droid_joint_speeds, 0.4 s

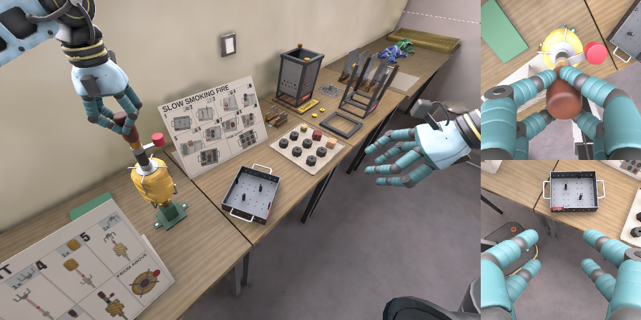R joints 64 122 -59 126 134 -65 36, 347 -363 369, 34 48 -81, 82 -58 0, 45, tips 19 -31 131, 19 31 131, -19 31 131, -19 -31 131. L joints 110 28 -91 71 -76 104 -49, 539 154 417, -1 0 -100, -7 -100 0, 2, tips 24 6 127, 19 -12 130, -19 -3 127, -19 7 130. Torso joints 809. Base. Head -13 47. Camera 130 -18 689, 67 -15 -73, -22 -98 0

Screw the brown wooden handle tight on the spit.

[0.00, 0.00, 0.01, 0.01, 0.00, 0.00, 0.01, 0.60, 0.000, 0.000, 0.000, 0.000, 0.000, 0.000, 0.000, 0.000, 0.000, 0.000, 0.000, 0.000, 0.09, -0.01, -0.13, 0.00, 0.09, -0.05, 1.98, 1.00, 0.000, -0.002, -0.001, 0.000, 0.001, -0.001, 0.000, 0.001, -0.003, 0.000, -0.001, -0.001, -0.002, 0.000, 0.000, 0.000, 0.00, 0.00]
